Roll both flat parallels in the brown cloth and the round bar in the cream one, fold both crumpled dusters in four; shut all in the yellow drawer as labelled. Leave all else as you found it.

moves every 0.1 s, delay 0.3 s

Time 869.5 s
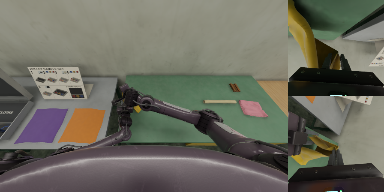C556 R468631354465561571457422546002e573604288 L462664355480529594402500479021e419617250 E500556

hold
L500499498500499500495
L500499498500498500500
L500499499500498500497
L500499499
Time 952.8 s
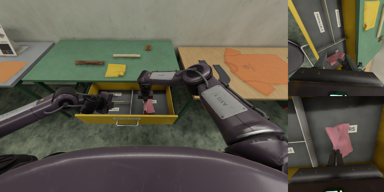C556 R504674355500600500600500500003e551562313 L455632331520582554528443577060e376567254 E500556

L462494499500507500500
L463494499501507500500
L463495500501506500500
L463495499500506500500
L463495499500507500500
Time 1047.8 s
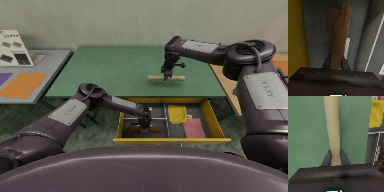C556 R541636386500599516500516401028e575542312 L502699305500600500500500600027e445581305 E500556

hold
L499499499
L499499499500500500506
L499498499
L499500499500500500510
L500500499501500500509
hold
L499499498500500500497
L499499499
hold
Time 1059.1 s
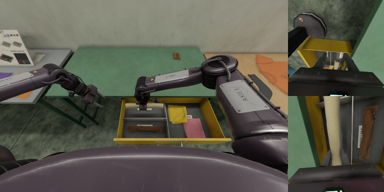C556 R500659339500597524501524403028e564555314 L432639333542591501499500600059e378546268 E500556

R501515502e494509499
R500514502e493509499
R501514502e493509499
R501514501e493509499
R501513500
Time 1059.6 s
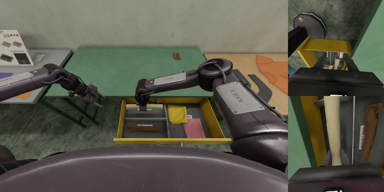C556 R500667340500597524501524403028e562559313 L432640333542591501499500600059e378546268 E500556

R501513500
R501513500
R501514499
R501514499
R501514499
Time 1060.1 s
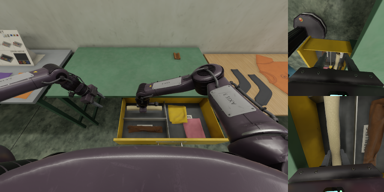C556 R500676341500597524501524403028e560564313 L432640333542591501499500600059e378546268 E500556

R500514499
R501514499
R501513499
R501512499
R500511499
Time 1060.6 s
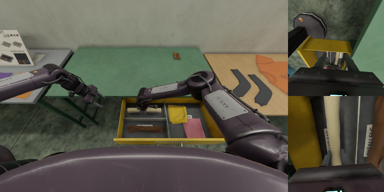C556 R500686341500597524501524403028e557570311 L432640333542591501499500600059e378546268 E500556

R501509499
R501507499e493504498
R501505499
R501503499
R501502497
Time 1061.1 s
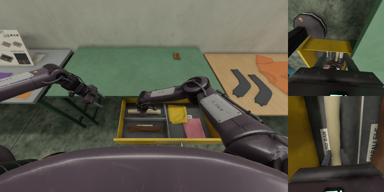C556 R500693341500597524501524403028e554575309 L432640333542591501499500600059e378547268 E500556

R501501496
R501500495
R501500494
R501500494
R500500495e503508497
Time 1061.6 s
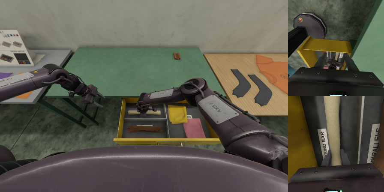C556 R500695340500597524501524403028e554576309 L432640333542591500499500600059e378546268 E500556

R500500496e504509496
R501500496e501505498
R502500497500500500500e498503499
R501500497498500500500e497502499
R501500498e497503499
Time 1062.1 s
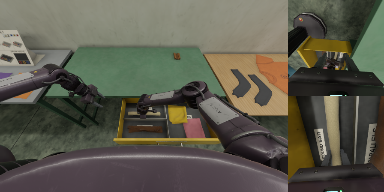C556 R500697338500597524501524403028e555579308 L432640333542591501499500600059e378546268 E500556

R501501497498500500500e496502499
R501501496496500500500
R500500497496500500500
R500500498497500500500
R501499498498500500500
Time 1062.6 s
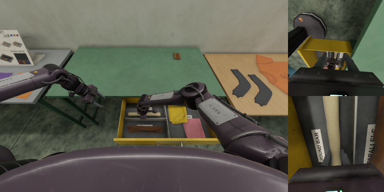C556 R500699337500598518501518402028e554580307 L432640333542591501499500600059e378547268 E500556

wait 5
R501498499
R501500499500500500510
R501500499500500500503
R501499499500500500506
hold
hold
hold
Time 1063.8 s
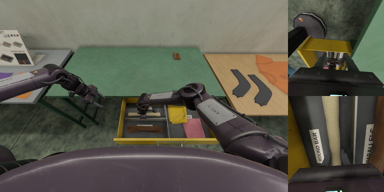C556 R500699337500599516501516401028e554581307 L432640333542591501499500600059e378547268 E500556

R501499499
hold
R501498500500500501505
hold
hold
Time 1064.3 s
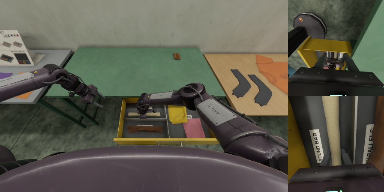C556 R500699337500599516501516401039e554581307 L432640333542591500499500600059e378547268 E500556

hold
R500498499500500500504
hold
hold
hold
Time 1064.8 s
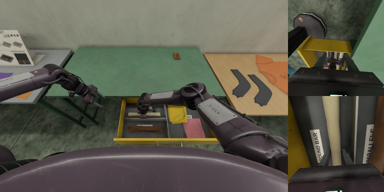C556 R500698337500599516501516401043e554580307 L432640333542591501499500600059e378547268 E500556

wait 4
R501497499
R501493499
R501491499
R501490499
R501488499
R502486499
